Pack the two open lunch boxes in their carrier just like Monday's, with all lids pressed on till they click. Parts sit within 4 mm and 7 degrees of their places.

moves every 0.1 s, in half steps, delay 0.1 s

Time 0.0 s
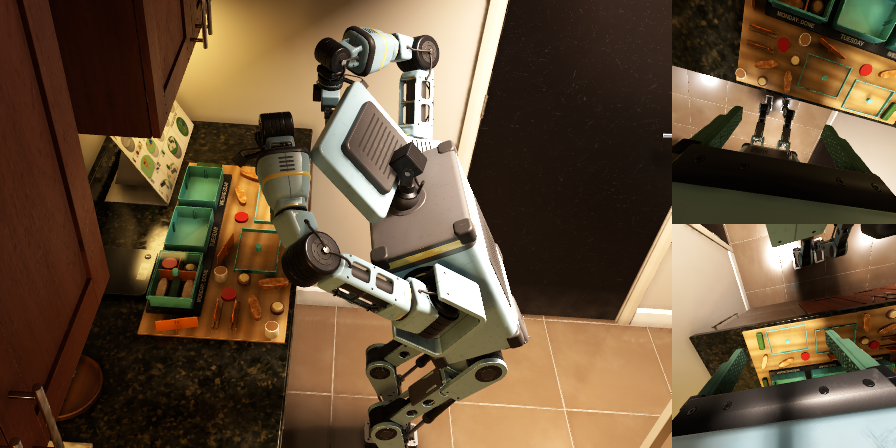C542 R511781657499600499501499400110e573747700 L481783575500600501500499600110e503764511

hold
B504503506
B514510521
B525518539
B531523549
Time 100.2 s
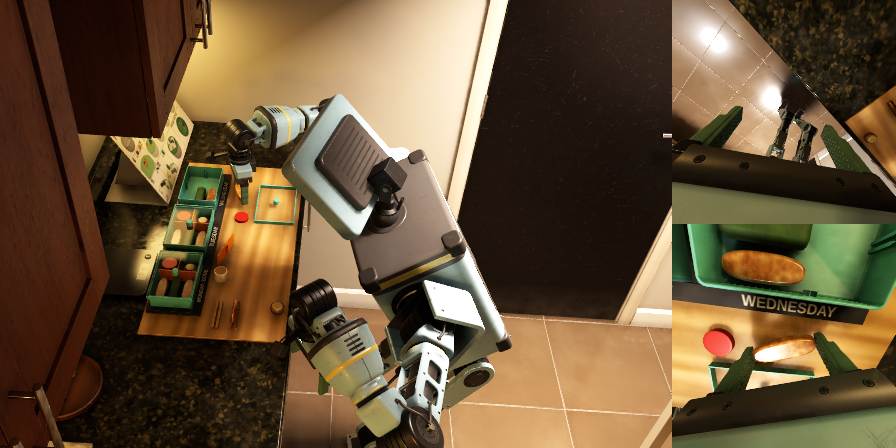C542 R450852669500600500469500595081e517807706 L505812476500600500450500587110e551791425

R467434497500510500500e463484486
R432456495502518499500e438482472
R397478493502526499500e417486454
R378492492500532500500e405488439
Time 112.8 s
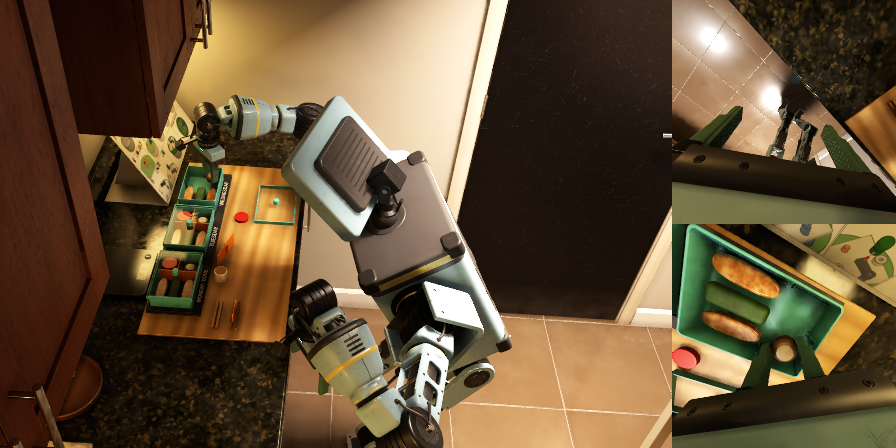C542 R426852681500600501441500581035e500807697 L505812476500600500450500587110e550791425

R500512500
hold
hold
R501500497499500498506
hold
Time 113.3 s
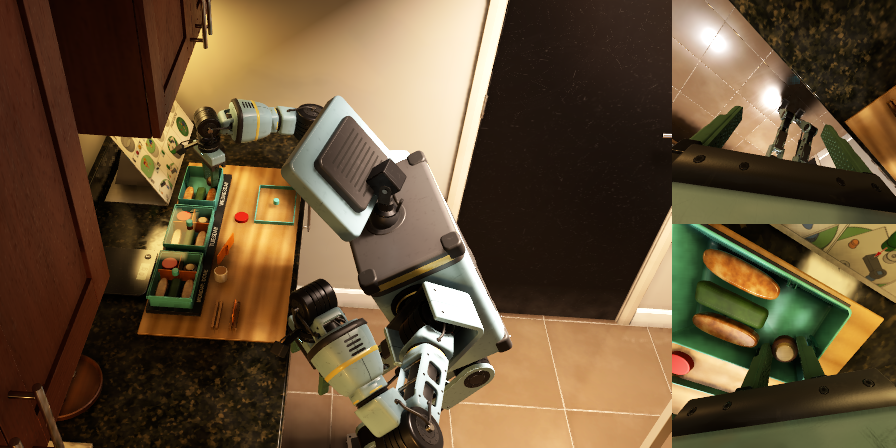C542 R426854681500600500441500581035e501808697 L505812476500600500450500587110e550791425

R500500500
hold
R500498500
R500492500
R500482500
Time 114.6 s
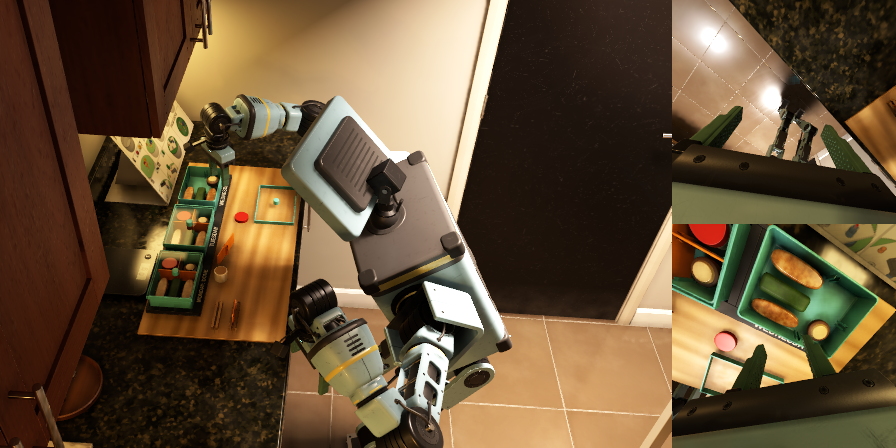C542 R438842663500600500436500577051e504805699 L505812476500600500450500587110e550791425

R564514408499492498500
R551524426499494498500
R529532457
R510534486
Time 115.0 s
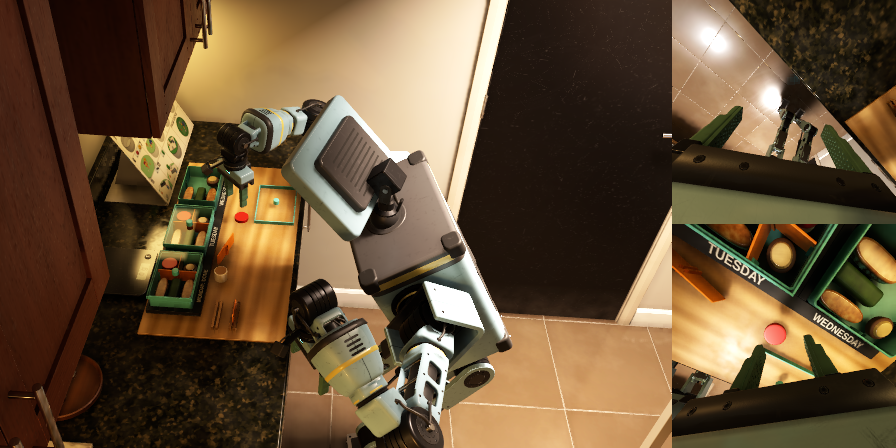C542 R450845645500600501432500574054e503805699 L505812476500600500450500587110e550791425

R501522497
R500508500
hold
hold
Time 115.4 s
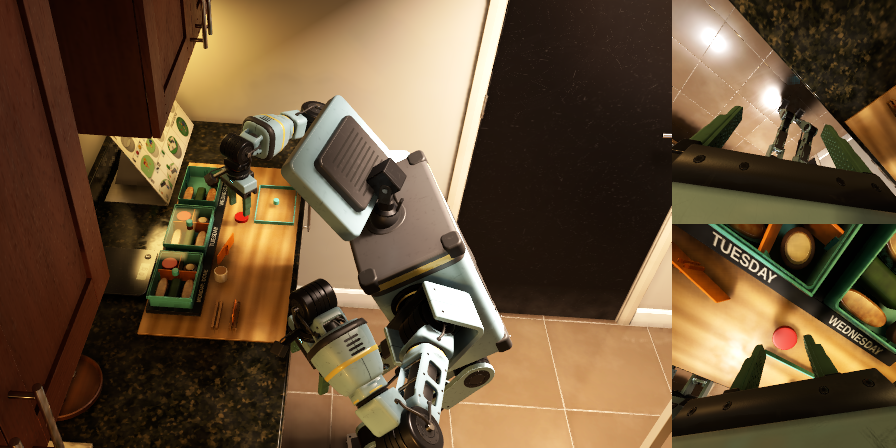C542 R451849645501600500432500574054e503806699 L505812476500600500450500587110e550791425

R500510500
R500522500
R500536500
R500542500
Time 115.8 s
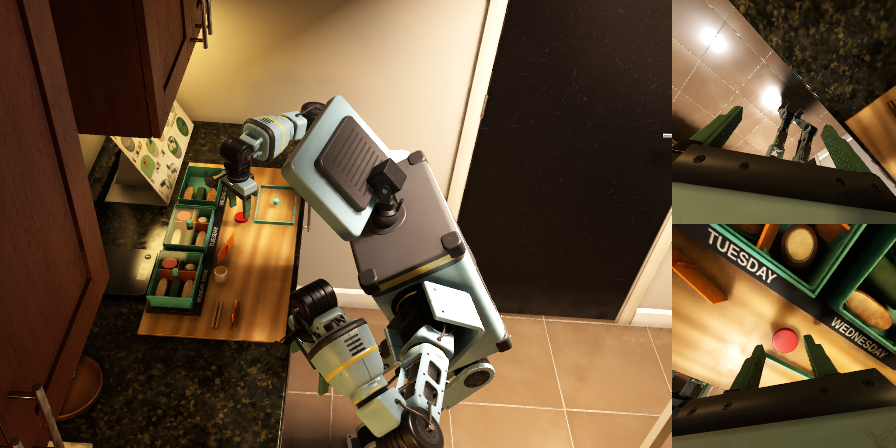C542 R450853645501600500432500574054e504807699 L505812476500600500450500587110e550791425

R499536498
R500524500
R500510500
hold
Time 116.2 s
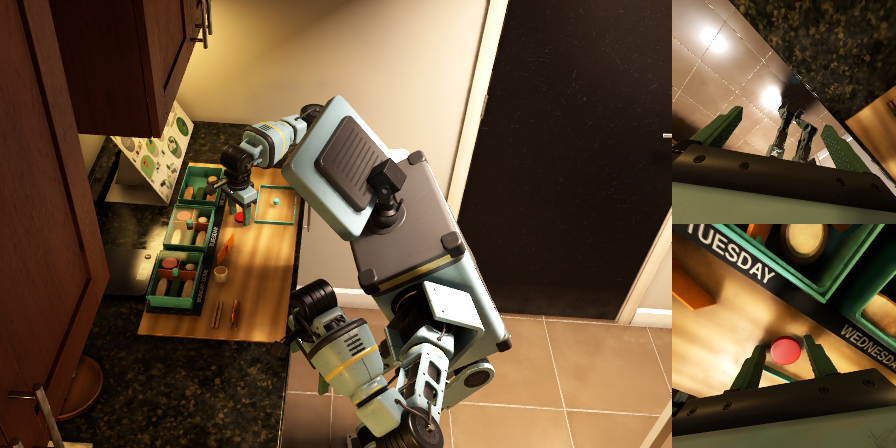C542 R450859645501600500432500574054e504809700 L505812476500600500450500587110e550791425

R500500500498498501474
hold
R500500500500500500500
hold
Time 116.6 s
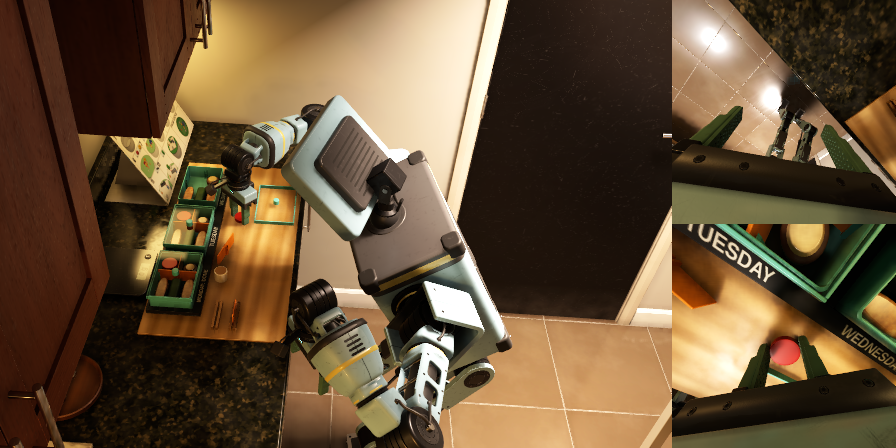C542 R450859645501600500432500573040e504809700 L505812476500600500450500587110e550791425

hold
hold
R500488500
R500474500
R500454500
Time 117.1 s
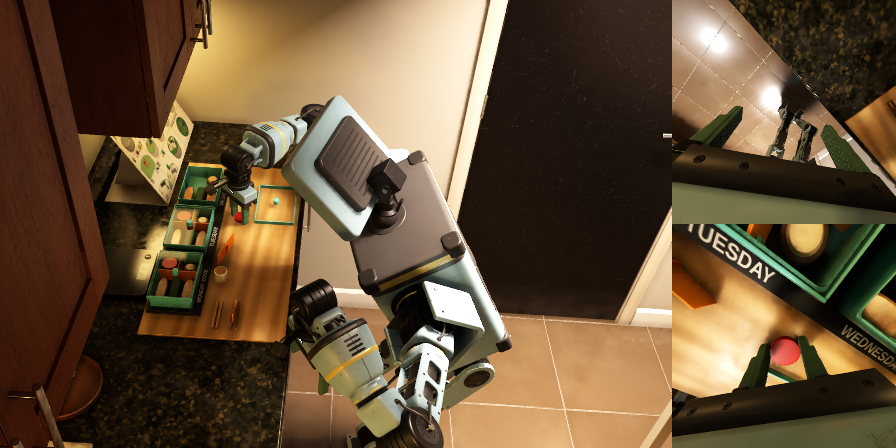C542 R450857645500600500432500573039e504808700 L505812476500600500450500587110e550791425

R499438496
R497434475
R493442447e457474469
R487464413
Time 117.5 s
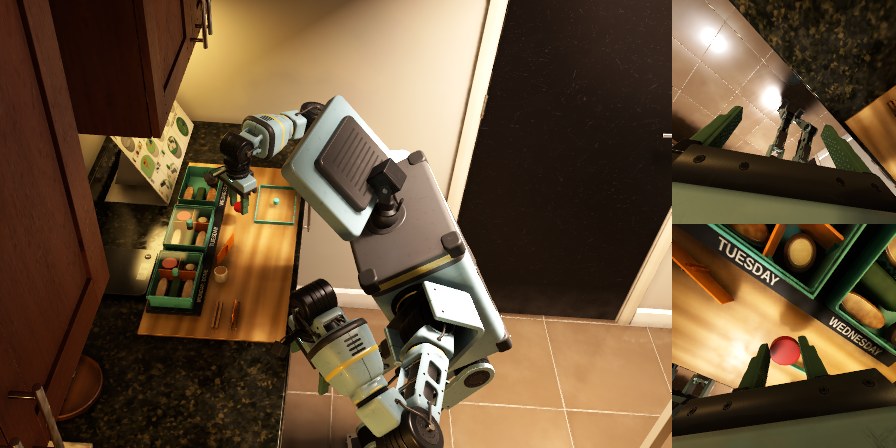C542 R450844641500600500432501573039e499805696 L505812476500600500450500587110e550791425

R485482388
R483496378
R484498376
R484500376e433484410
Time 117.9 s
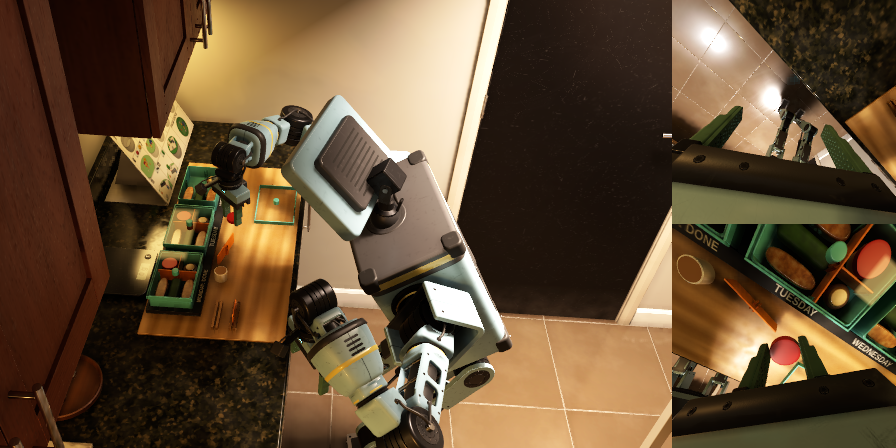C542 R447841617501600500432500573039e482802680 L505812476500600500450500587110e550791425

R482500377e439484403
R482504383
R487510396
R490512427
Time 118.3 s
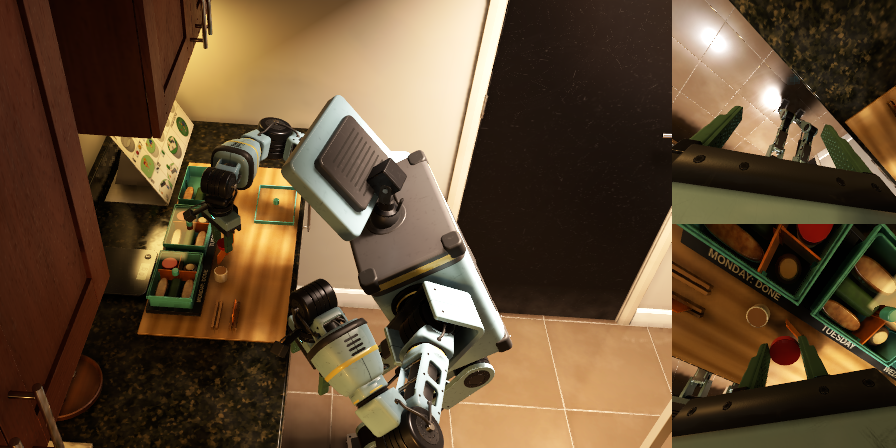C542 R443841591501600500432500573039e471800659 L505812476500600500450500587110e550791425

R494514460
R498510484
hold
R500500500
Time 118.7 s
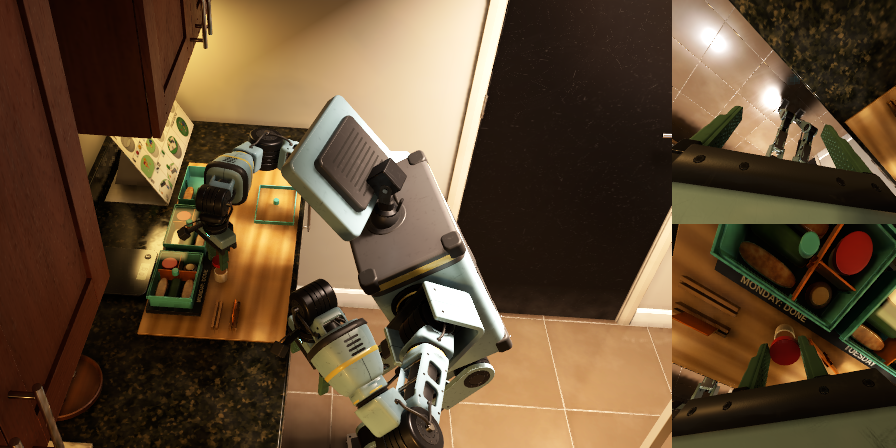C542 R442844583501600500432500573039e469801654 L505812476500600500450500587110e550791425

hold
R500502500
R501510502
R501520502
R501532502
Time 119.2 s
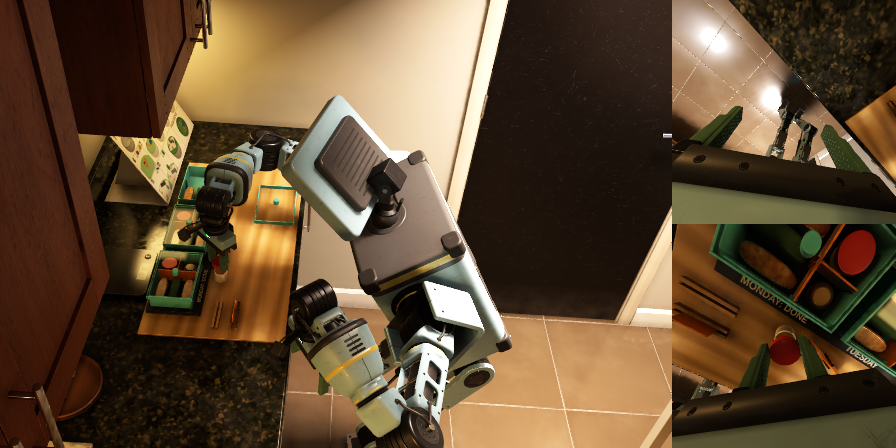C542 R442846583500600500432500573039e469802655 L505812476500600500450500587110e550791425

R500540500
R500538500
R500530500
R500524500
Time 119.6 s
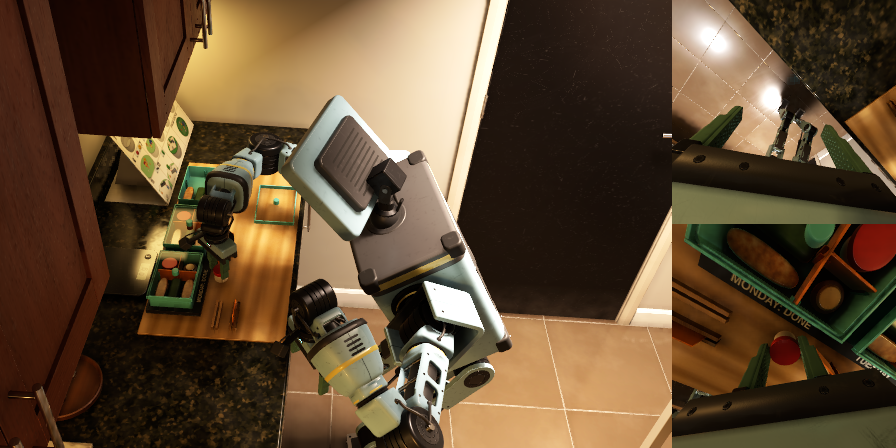C542 R442852583500600500432500573039e469806655 L505812476500600500450500587110e550791425

R500528500
R500530500
R500530500
hold
hold
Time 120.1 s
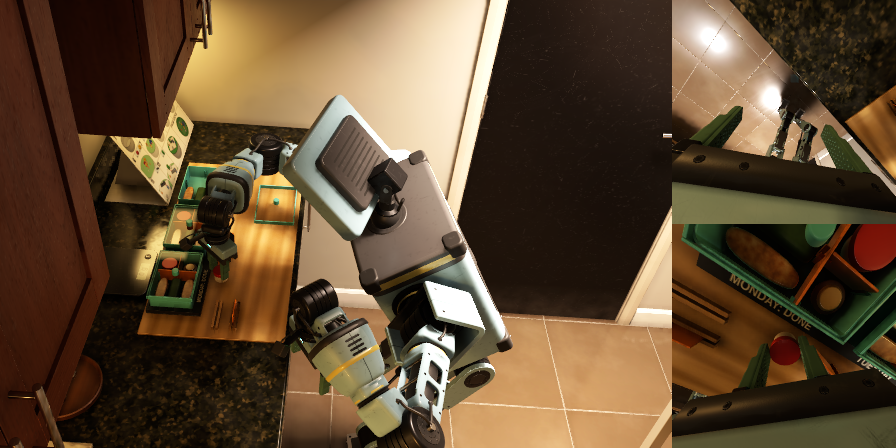C542 R442853583500600500432500573039e469806655 L506812476500600500450500587110e551791425

R500518500
R500504500
R500478500
R500448500
R500426500
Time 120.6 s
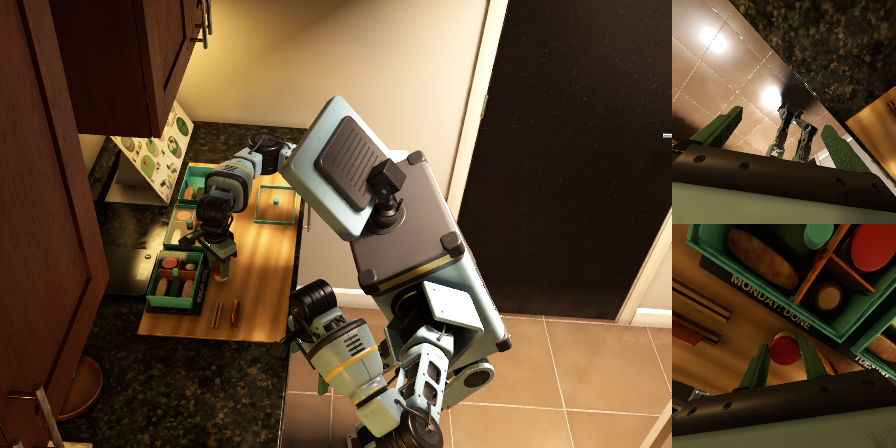C542 R442848583500600500432500573039e469804655 L505812476500600500450500587110e550791425

R500428504500498500500e503456497
R492444531500486500500e509470518
R482460562500470500500e517486541 Le500500500
R474478593500456500500e524502559
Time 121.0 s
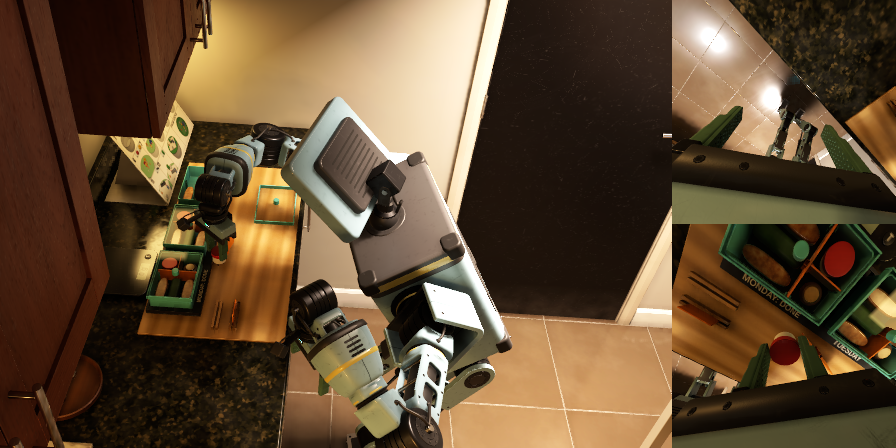C542 R440836590501600500424501565039e471798659 L505813476500600500450500587110e550792425

R468486610501446502500e533504571
R467506619502442499500e538510575
R465498619500442500500e541510570
R465498619500442500500e540510562
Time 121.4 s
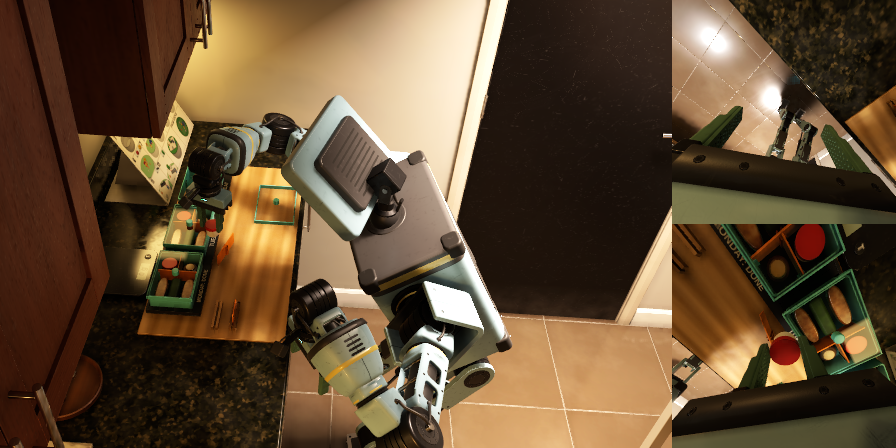C542 R433834614500600499405500530039e479799674 L505812476500600500450500587110e550791425

R467502619502440499500
R467500619503440501500
R467500619500440500500
R465500619500440500500
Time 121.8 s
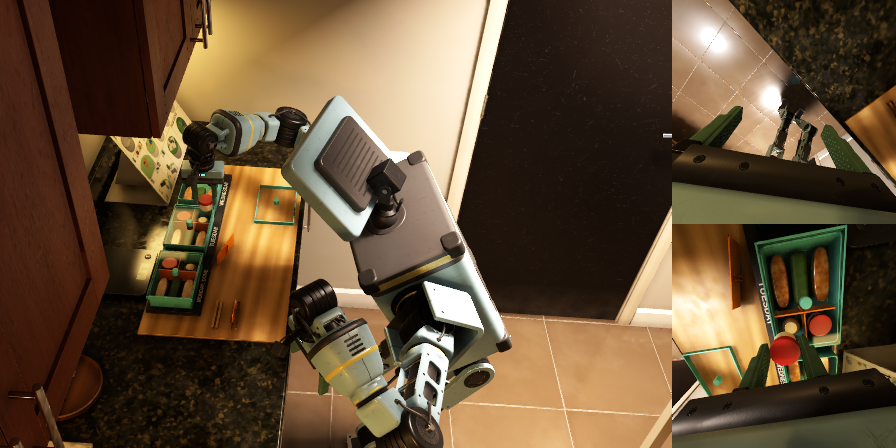C542 R426834640501600500401500487039e486801684 L505812476500600500450500587110e550791425

R464500618500440500500
R464500618503440501500
R466502617503442501500
R468506610500444500500e506494504
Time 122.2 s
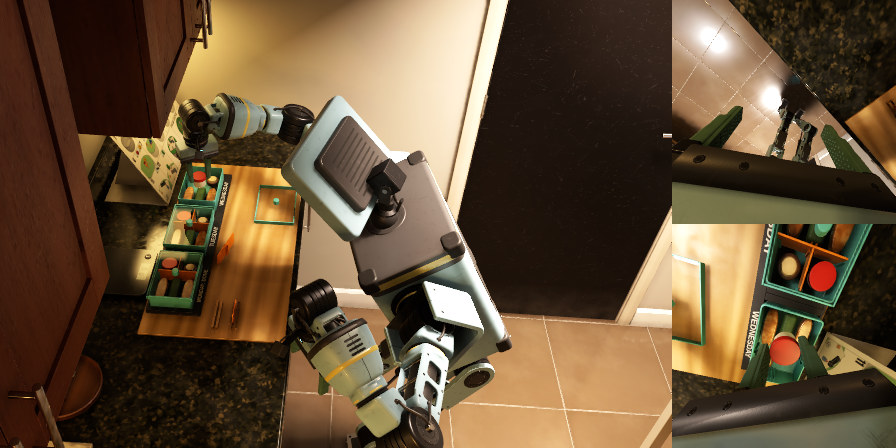C542 R419834666501600500416501446039e490802688 L505812476500600500450500587110e550791425

R470512598500450500500e499492498
R478518568503466501500
R487522535503482501500
R495514510
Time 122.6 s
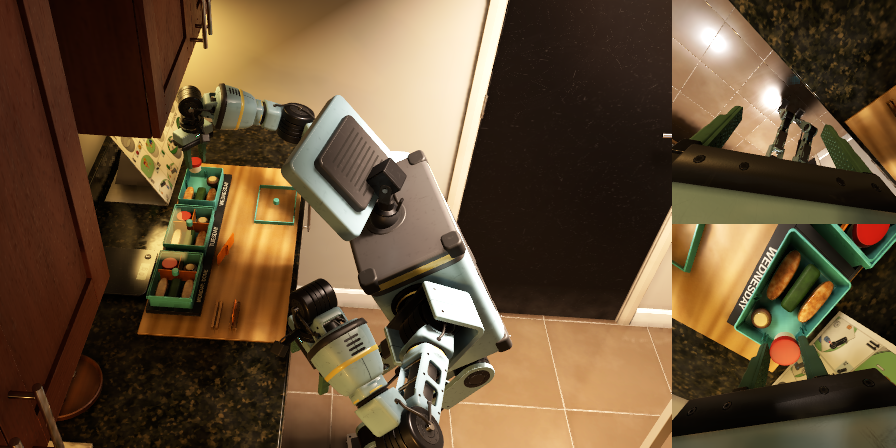C542 R415838682501600500432501426039e489801688 L505812476500600500450500587110e550791425

R498504501500496500500
hold
R500500500500500500500
R500502500
R501512497
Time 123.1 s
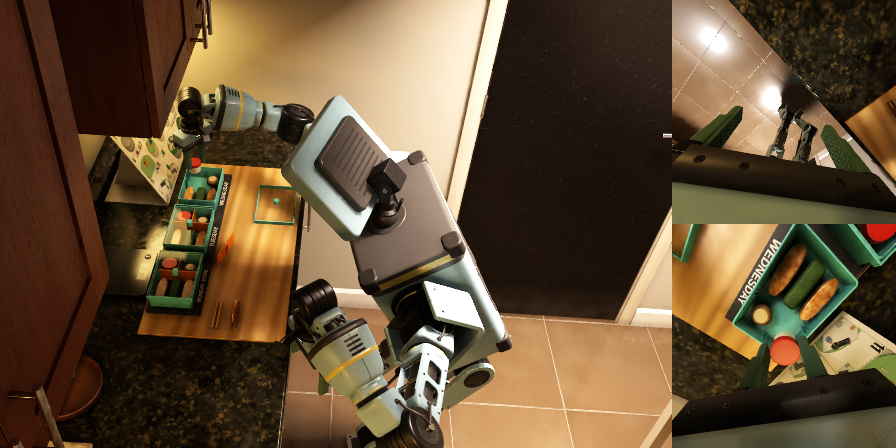C542 R415839682501600500433501425039e489802688 L505812476500600500450500587110e550791425

R501528497
R502544499
R500552500
R500544500
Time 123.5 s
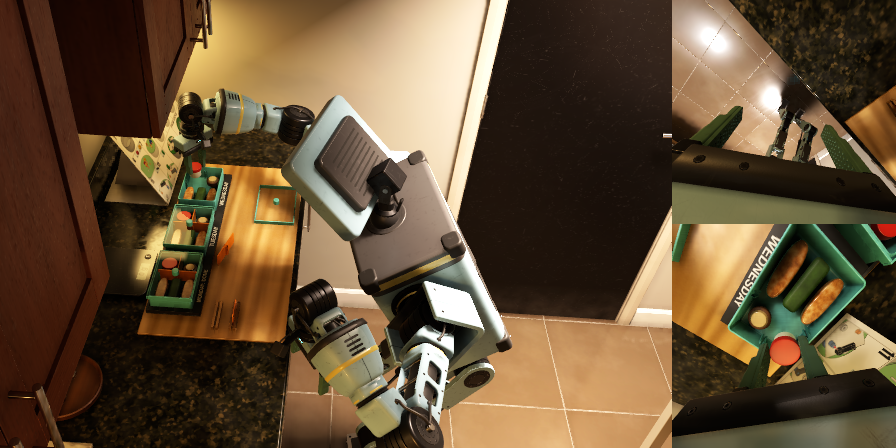C542 R415846682501600500433501425039e490805689 L505812476500600500450500587110e550791425

R500528500
R500512500
hold
hold
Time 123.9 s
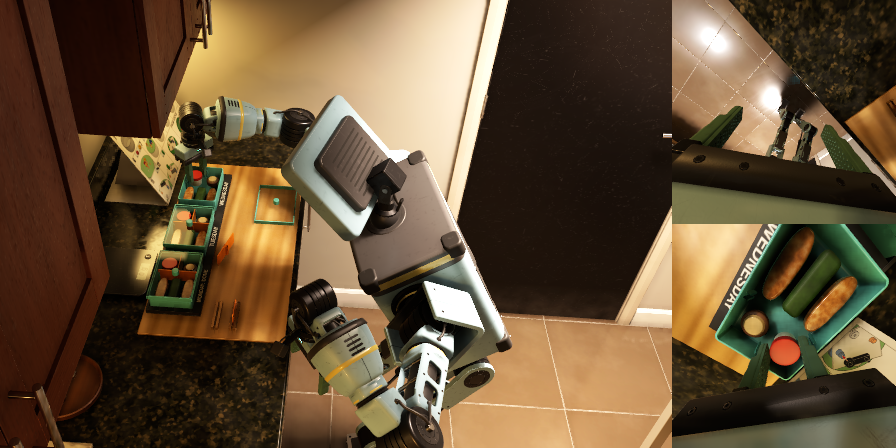C542 R415851682501600500433501425039e491806689 L505812476500600500450500587110e550791425

R500500500500500500510
R500500500500500500504
R500496500
R499482498
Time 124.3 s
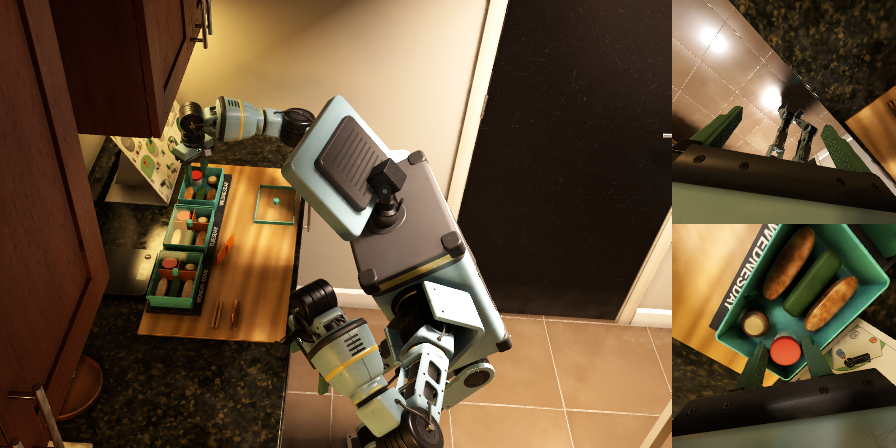C542 R415851682501600500433501425043e491806689 L505812476500600500450500587110e550791425

R502466495500502500500
R512460474500514500500
R525464446500526500493
R537476416500540500500
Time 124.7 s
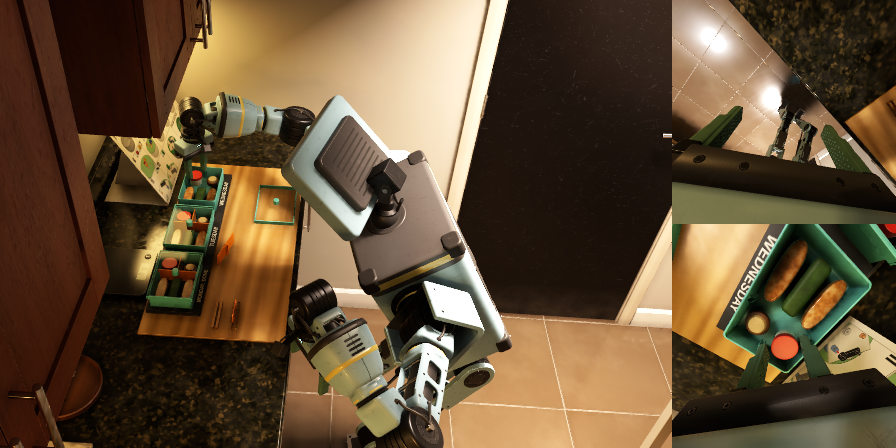C542 R417844678501600500428501430037e491804690 L505812476500600500450500587110e550791425

R547488395500552500496
R551498385500556500500e503498503
R552500385500556500495e497496497
R552500385499558498500e487498488
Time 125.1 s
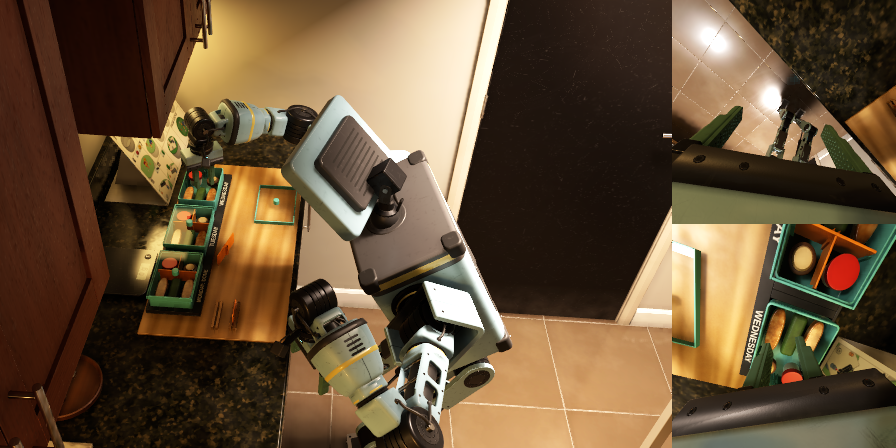C542 R426842656500600501408500461027e492804691 L505812476500600500450500587110e550791425

R551502383497558499496e480500482
R551502383498558501500e473498474
R552504385500556500496e465496464
R548504393499554498500e464496460
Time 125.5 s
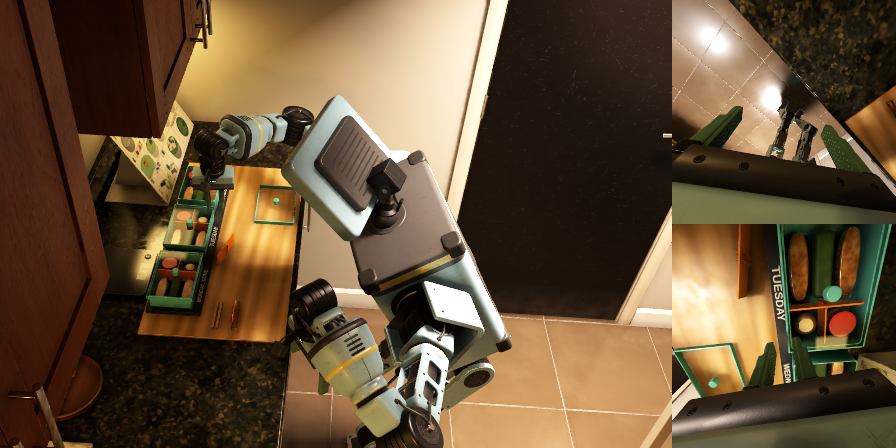C542 R437842631500600501400500502019e487804685 L505813476500600500450500587110e550791425

R542508406497548499500e466500459
R529514434497534499500e476502470
R516518462500520500500
R505512485
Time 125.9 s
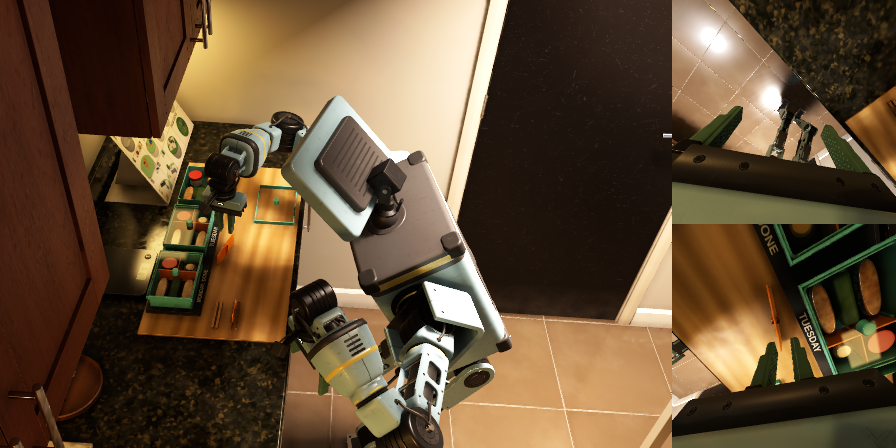C542 R445844613500600500405500532019e481804679 L505812476500600500450500587110e550791425

hold
hold
hold
R500500500
R500508500
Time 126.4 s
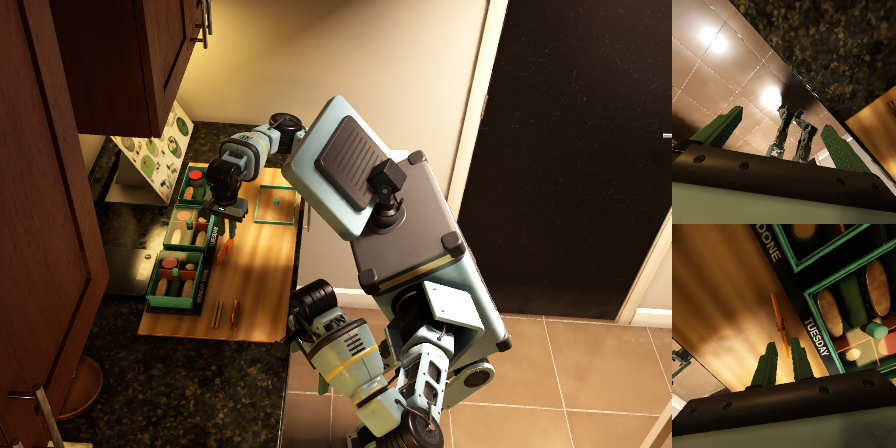C542 R445845612500600501406500533019e481804678 L505812476500600500450500587110e550791425

R503522501
R503532501
R501532502
R500522500
